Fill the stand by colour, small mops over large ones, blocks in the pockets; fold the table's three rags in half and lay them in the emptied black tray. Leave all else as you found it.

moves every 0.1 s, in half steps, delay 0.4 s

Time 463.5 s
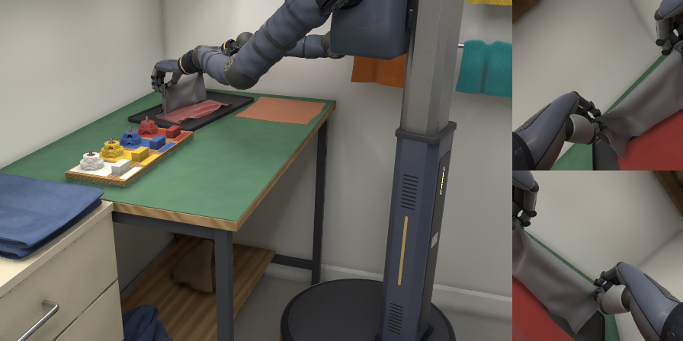C522 R449625775458588522417453530000t516552619i522561626m503555624r488551622l473553609e567591733 L425625727459589522573546449000t519453621i521440626m504457623r487453621l473451610e493589629

R522520490 L521520488
R522518490 L522518490
R522518490 L522518490
R522518490 L521518488
R522518490 L521518488
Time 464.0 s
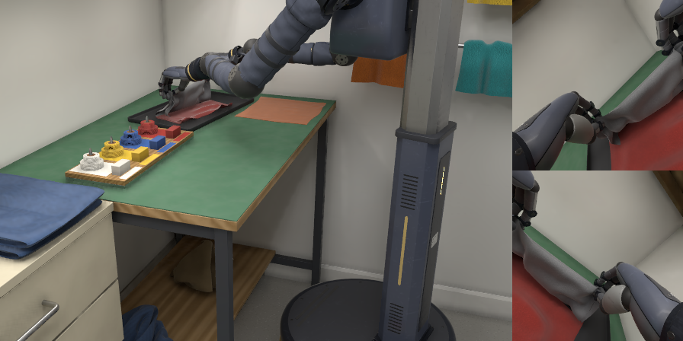C522 R455630771458588522417453530000t516552619i522561626m503555624r488551622l473553609e573595731 L431630724459589522573546449000t519453621i521440626m504457623r487453621l473451610e497594625

R521518488 L522518490
R520516488 L522518490
R518516491 L520516490
R516514491 L516514491
R513512494 L513510494
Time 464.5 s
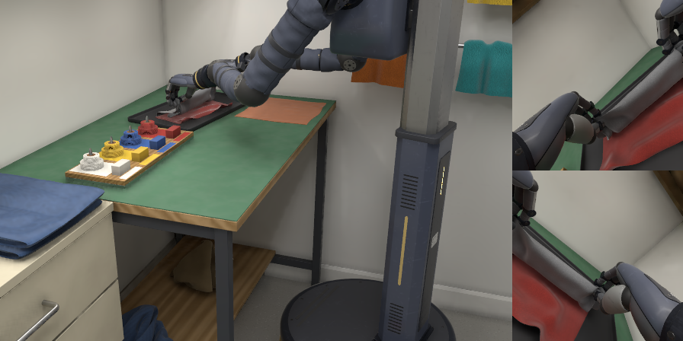C522 R461635769458588522417453530000t516552619i522561626m503555624r488551622l473553609e578599729 L436635721459589522573546449000t519453621i521440626m504457623r487453621l473451610e500597622

R509508495 L509508495
R505504496
hold
hold
hold
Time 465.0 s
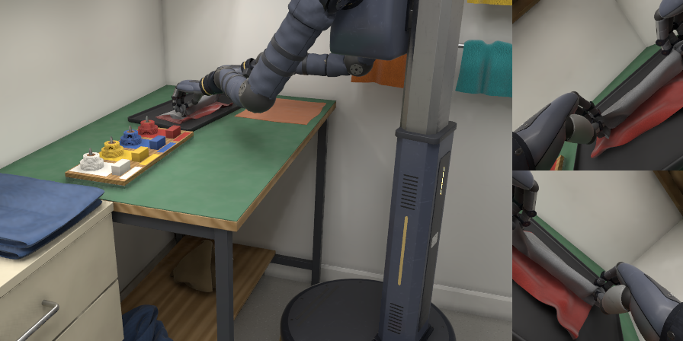C522 R466639766458588522417453530000t516552619i522561626m503555624r488551622l473553609e583602727 L442639719459589522573546449000t519453621i521440626m504457623r487453621l473451610e503600619

R505502496501500504500 L507502496501500504500
R513504494504500507500 L512504492504500507500
R516504491505500509500 L516506491505500509500
R516504491505500509500 L514504492505500511500
R514504492505500511500 L512504492505500511500e509508487
R513506494505500511500 L513506494505500509500
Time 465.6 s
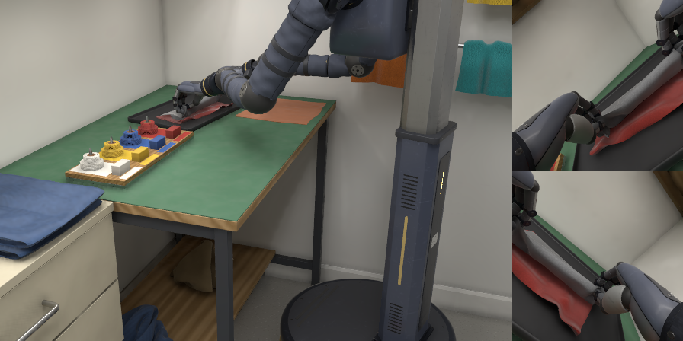C522 R466639766457588522417452530000t516552619i522561626m503555624r488551622l473553610e584602726 L442639719458588522572547449000t519453621i521440626m504457623r487453621l473451610e504601618

R511506495505500509500 L513506494505500509500
R511504495507500509500 L513504494505500509500
R511502495505500509500 L511504495505500509500
R509504495504500507500 L509502495504500507500
hold
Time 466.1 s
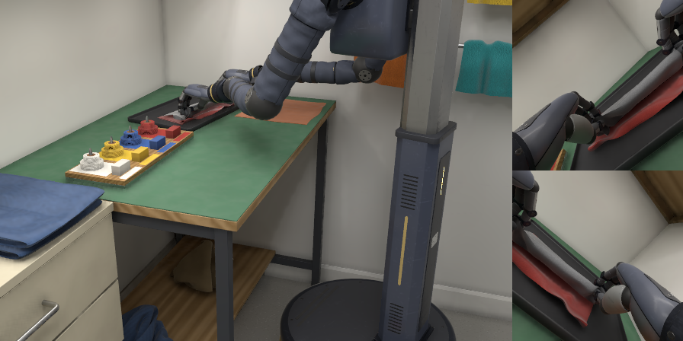C522 R470640764450582526422444527000t516552619i522561626m503555624r488551622l473553609e589606721 L446640717450583526567556451000t519452621i521440626m504457623r487453621l473451610e507603615

L502502499501500502500
hold
hold
hold
R495492504 L494492502
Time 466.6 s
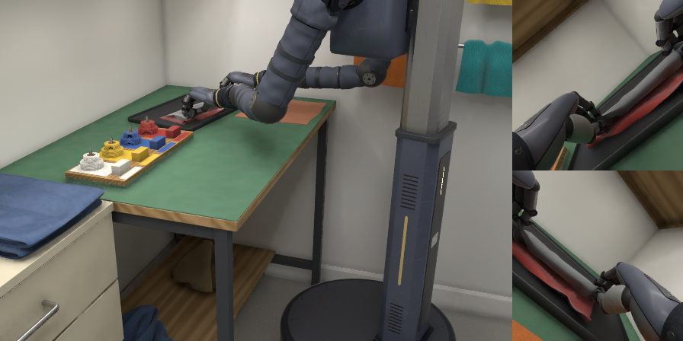C522 R472641763444578529426438525000t516552619i522561626m503555624r488551622l473553609e591608717 L448641716445578529563562454000t519452621i521440626m504457623r487453621l473451610e510605613

R489484505 L487484506
R484478509 L482478509
R480476510 L480476510
R478474510 L476472511
R476470511 L476470511
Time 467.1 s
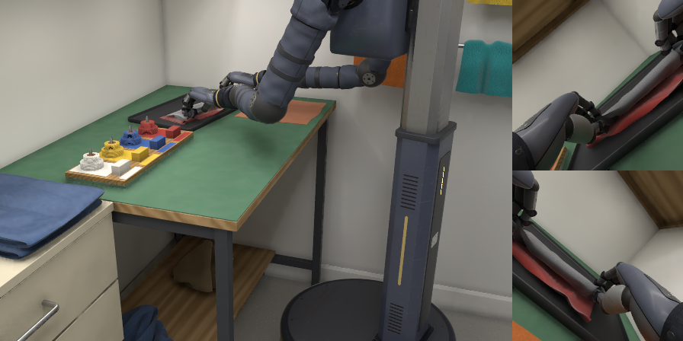C522 R472641763445578529426438525000t516552619i522561626m503555624r488551622l473553609e591608718 L448641716445578529563562454000t519452621i521440626m504457623r487453621l473451610e510605613

R474470511 L477470513
R475470513 L477470513
R477470513 L474470511
R477468513 L474470511
R476470511 L476470511
